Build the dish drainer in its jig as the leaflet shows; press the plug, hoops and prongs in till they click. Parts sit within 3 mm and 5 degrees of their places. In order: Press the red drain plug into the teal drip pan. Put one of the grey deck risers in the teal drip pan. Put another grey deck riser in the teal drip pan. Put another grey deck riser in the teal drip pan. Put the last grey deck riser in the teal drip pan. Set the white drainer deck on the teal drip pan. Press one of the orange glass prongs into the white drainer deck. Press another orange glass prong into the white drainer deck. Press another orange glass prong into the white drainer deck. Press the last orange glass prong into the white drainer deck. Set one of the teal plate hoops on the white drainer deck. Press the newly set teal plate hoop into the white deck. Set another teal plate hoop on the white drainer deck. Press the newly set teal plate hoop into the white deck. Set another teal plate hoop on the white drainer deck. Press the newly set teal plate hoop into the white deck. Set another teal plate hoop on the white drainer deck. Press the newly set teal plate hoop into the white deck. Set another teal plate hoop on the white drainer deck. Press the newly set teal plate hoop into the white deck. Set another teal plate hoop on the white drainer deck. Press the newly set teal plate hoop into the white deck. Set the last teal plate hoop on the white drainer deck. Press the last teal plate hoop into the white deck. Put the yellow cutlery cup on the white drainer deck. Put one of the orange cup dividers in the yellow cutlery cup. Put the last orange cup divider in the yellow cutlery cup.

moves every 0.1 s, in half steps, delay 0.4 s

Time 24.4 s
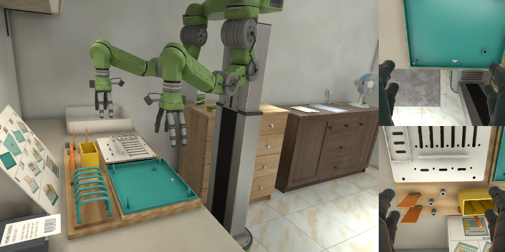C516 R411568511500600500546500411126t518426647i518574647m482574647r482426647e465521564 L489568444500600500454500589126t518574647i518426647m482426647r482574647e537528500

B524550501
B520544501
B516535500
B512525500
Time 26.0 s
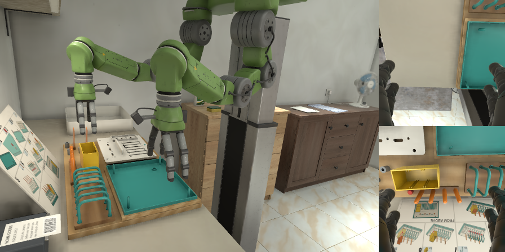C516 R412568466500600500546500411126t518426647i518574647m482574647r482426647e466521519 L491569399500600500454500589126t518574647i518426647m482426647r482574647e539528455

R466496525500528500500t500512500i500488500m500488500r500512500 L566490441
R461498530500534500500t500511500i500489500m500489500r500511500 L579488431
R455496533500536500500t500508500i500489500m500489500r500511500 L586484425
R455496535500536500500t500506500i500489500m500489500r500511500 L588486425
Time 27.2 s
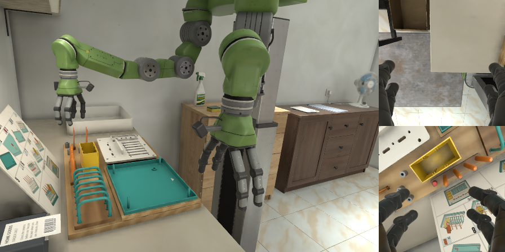C516 R392567480500600500493500400079t518449647i518544647m482544647r482456647e455520522 L527563366500600501454499589126t518574647i518426647m482426647r482574647e543525439

R490496512498510500500t500511499i500489499m500489499r500507499e492492503 Le498504500
R497498505t500512499i500494499m500494499r500506499 L501498504
R500498502t500512500i500496500m500496500r500504500
Rt500501500i500496499m500496499r500504499
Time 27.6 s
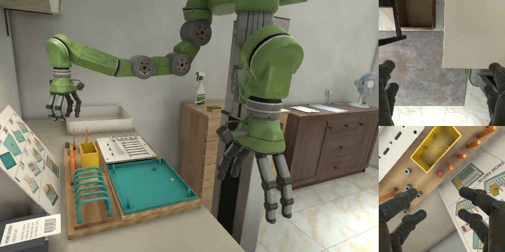C516 R384567485500600500471500404050t518462647i518528647m482528647r482472647e449518524 L535562359500600500454500589126t518574647i518426647m482426647r482574647e546521432

Rt500508497i500484495m500484495r500516495
Rt500504500i500500501m500500501r500501500
Rt500506499i500495499m500495499r500506499 L501496506
R503496506t500512497i500488495m500488495r500513495
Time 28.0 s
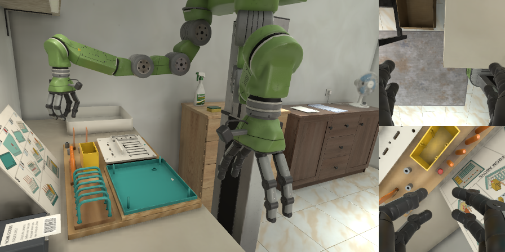C516 R383567486500600500469500405030t518474647i518521646m482521646r482478646e449517525 L535562359500600500454500589126t518574647i518426647m482426647r482574647e546521432

Rt500500501i500505501m500505501r500495502
Rr500491503
hold
hold
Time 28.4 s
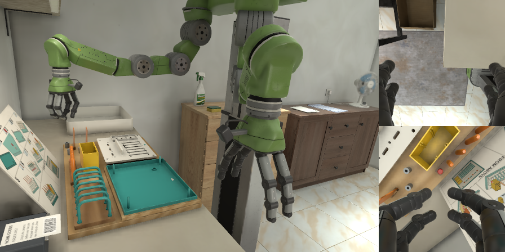C516 R383567486500600500470500405013t518482645i518512644m482512644r482488644e449517525 L535561359500600500454500589126t518574647i518426647m482426647r482574647e546521433

R501504504 L501502504
R501516504e498516498 L501514504e500518500
R501532504e498534498 L501532504e500536498
R502546502e498548498 L500546502e500548498
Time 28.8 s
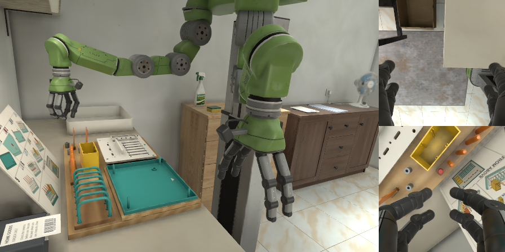C516 R384567486500600500470500405025t518479647i518520647m482520647r482480647e449517525 L535562359500600500454500589126t518574647i518426647m482426647r482574647e546521433

R500552502e498550498 L500550502e500552500
R500552502e498548498 L500550502e500552500
R501544504e498544498 L500544502e500546500
R503528504e498534498 L502528502e500534498
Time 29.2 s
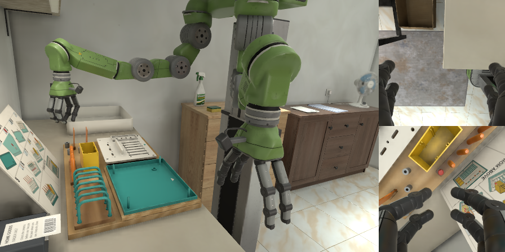C516 R384573486500600500470500405025t518479647i518521647m482521647r482479647e449524525 L535568360500600500454500589126t518574647i518426647m482426647r482574647e546527433

R503512504 L503510504
hold
hold
hold
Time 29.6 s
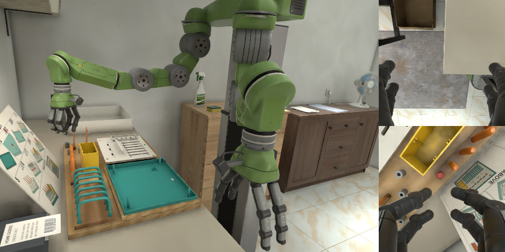C516 R383582486500600500470500405025t518479647i518521647m482521647r482479647e449531525 L535577359500600500454500589126t518574647i518426647m482426647r482574647e546535433

hold
R501524506
R501550508
R501572508
R501578506500500502500
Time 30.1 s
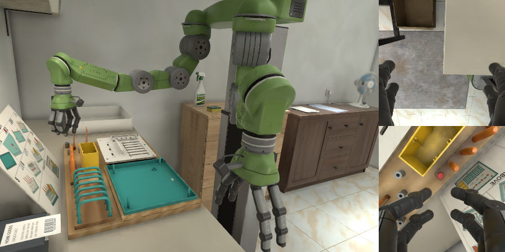C516 R384583486500600500470500405025t518479647i518521647m482521647r482479647e449534525 L535577359500600500454500589126t518574647i518426647m482426647r482574647e546537433

R501584504
R502582502
R500568502
R500548502t500503500i500497500m500497500r500503500
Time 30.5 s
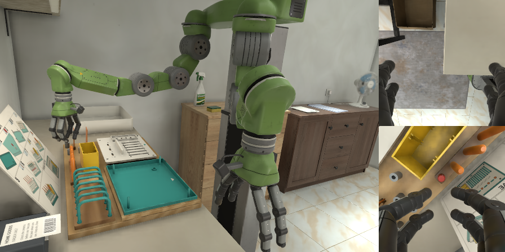C516 R383594487500600500470500405025t518479647i518521647m482521647r482479647e450540525 L535577359500600500454500589126t518574647i518426647m482426647r482574647e546537433

R501528504t500505500i500495500m500495500r500505500
R503514504t500505500i500495500m500495500r500505500
Rt500505500i500495500m500495500r500505500
Rt500505500i500495500m500495500r500505500
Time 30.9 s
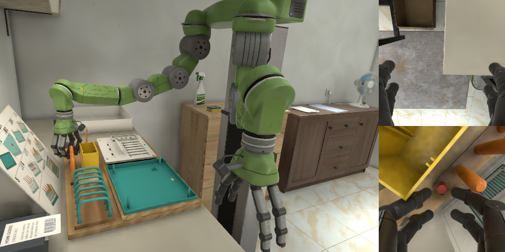C516 R384608487500600501470501405025t518479647i518521647m482521647r482479647e450543525 L535577359500600500454500589126t518574647i518426647m482426647r482574647e546537433

Rt500501500i500495500m500495500r500505500
R500498502i500500499m500495500r500505500
R500476502t500500499i500500499m500495500r500506500
R500446502m500495500r500506500
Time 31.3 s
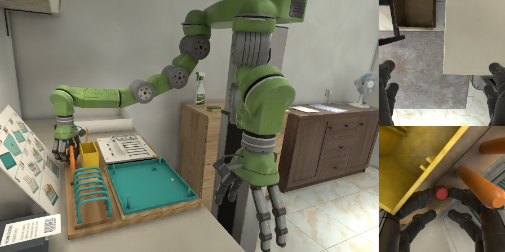C516 R384612487500600500470500405016t518484647i518516647m482515647r482485647e451545526 L535577359500600500454500589126t518574647i518426647m482426647r482574647e546537433

R502414502m500495500r500506500
R511400502t500506498i500493498m500493497r500507497
R529398503502496500500t500515494i500480491m500481489r500518489
R553414500502490498500t500523489i500469483m500471480r500529480
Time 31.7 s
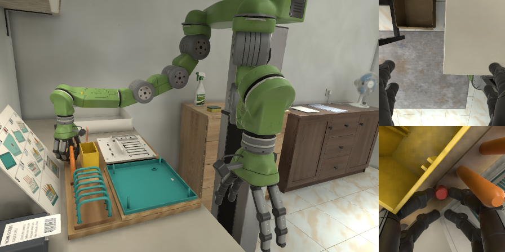C516 R383611487500600500470500405015t518484647i518516647m482510647r482490647e451544526 L535578359500600500454500589126t518574647i518426647m482426647r482574647e546537433

R581446497502486498500t500524488i500467481m500469479r500531479
R601480496502482498500i500467481
R611506498502480498500
R611518498502480498500
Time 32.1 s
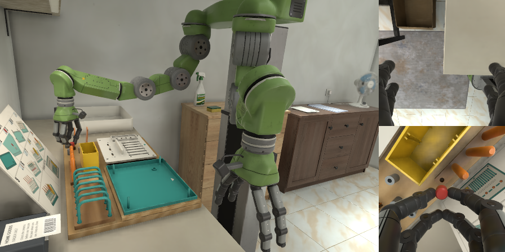C516 R386592487499600500471499404012t518486646i518515646m482506646r482495646e452541526 L535577359500600500454500589126t518574647i518426647m482426647r482574647e546537433

R611522498502480498500
R609524498501480496500
R609524498501480496500
R611524496500480498500
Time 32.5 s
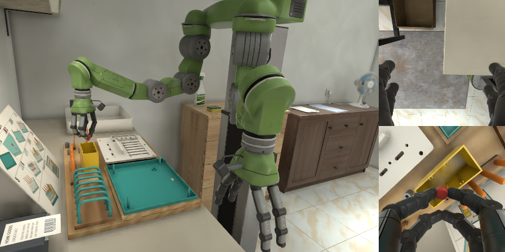C516 R407586486498600500484500401010t518487646i518514646m482505645r482495645e470546531 L535577359500600500454500589126t518574647i518426647m482426647r482574647e546537433

R611522496500482498500
R611522498502482498500
R609524498502480498500
R609524498500480498500
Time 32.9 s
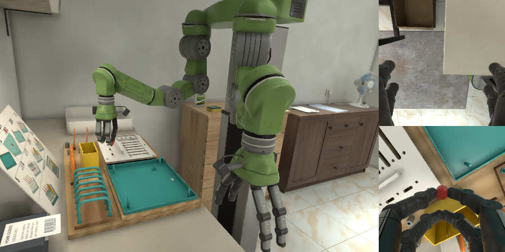C516 R427590485499600500496500400010t518487646i518514646m482505645r482495645e481551535 L535577359500600500454500589126t518574647i518426647m482426647r482574647e546537433

R603530497500482498500
R589538498502484498500
R557544500502490498500
R527542501
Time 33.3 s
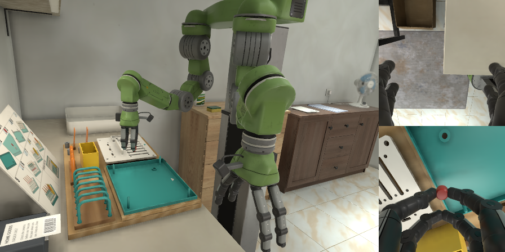C516 R452595484499600500512500401010t518487646i518514646m482505645r482495645e497557545 L535577359500600500454500589126t518574647i518426647m482426647r482574647e546537433

R506528501498498498500
hold
R501500504
Re502480502
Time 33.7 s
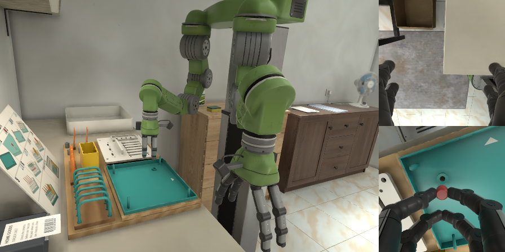C516 R468603483499600501520501402010t518487646i518514645m482505645r482495645e502562549 L535577359500600500454500589126t518574647i518426647m482426647r482574647e546537433

hold
hold
Re500490498
hold
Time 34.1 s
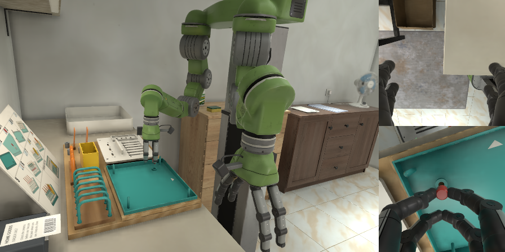C516 R468606483500600500521500402010t518487646i518514645m482505645r482495645e502563550 L535577359500600500454500589126t518574647i518426647m482426647r482574647e546537433

hold
hold
hold
hold
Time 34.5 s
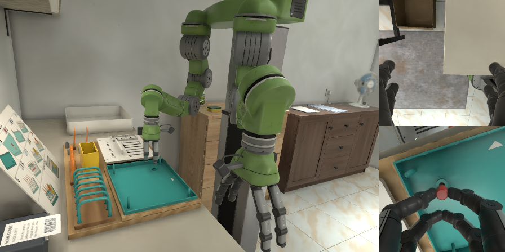C516 R468606483500600500521500402010t518487646i518514645m482505645r482495645e502561550 L535577359500600500454500589126t518574647i518426647m482426647r482574647e546537433

hold
R500512502502500500500
R500526502
R500530502
R500524502
R500520502
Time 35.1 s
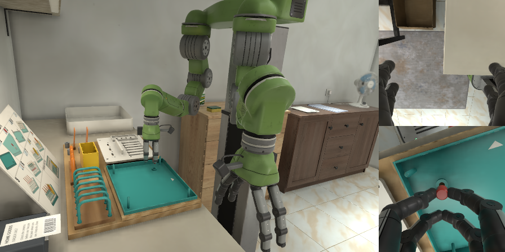C516 R468606483500600500521500402010t518487646i518514645m482505645r482495645e502561550 L535577359500600500454500589126t518574647i518426647m482426647r482574647e546537433

R500520502
R500524502
R503528504
R503524504
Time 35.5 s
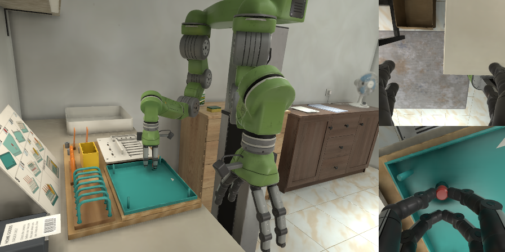C516 R468612483500600501521501402010t518487646i518514645m482505645r482495645e502564550 L535577359500600500454500589126t518574647i518426647m482426647r482574647e546537433

R501514504500500502500
R501502504
R501490504
R501490504
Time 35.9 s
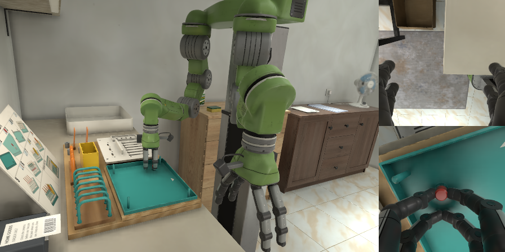C516 R468614483500600501521501402010t518486646i518513644m482505645r482495645e502565550 L535577360500600500454500589126t518574647i518426647m482426647r482574647e546537432

R500490502
R503494504
hold
hold
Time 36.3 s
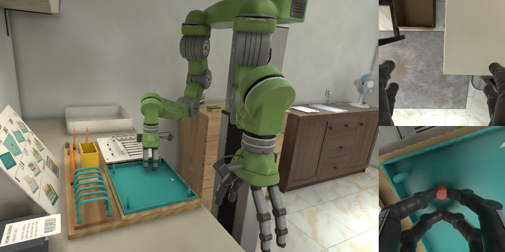C516 R468613483500600501521501402010t518487646i518513645m482505645r482495645e502564550 L535578359500600500454500589126t518574647i518426647m482426647r482574647e546537432

Rt500522489i500469483m500471481r500529481
R500502502t500511495i500484493m500485492r500515492
R500506502t500499500i500500501m500499500r500501500
Ri500501500m500501500r500499500
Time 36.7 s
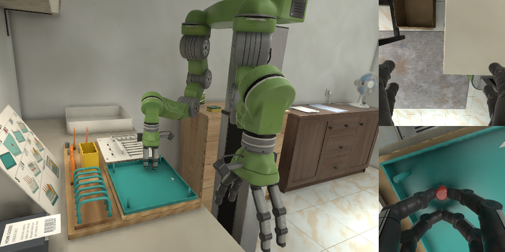C516 R468612483499600501521501402010t518487646i518514645m482505645r482495645e502564551 L535577359500600500454500589126t518574647i518426647m482426647r482574647e546537433

Rt500499500i500501500m500501500r500499500
Rt500499499i500502499m500501499r500499499
Rt500497499i500503499m500502499r500498499
Rt500493500i500508500m500512500r500489500
R500494502t500495501i500507501m500512501r500488501
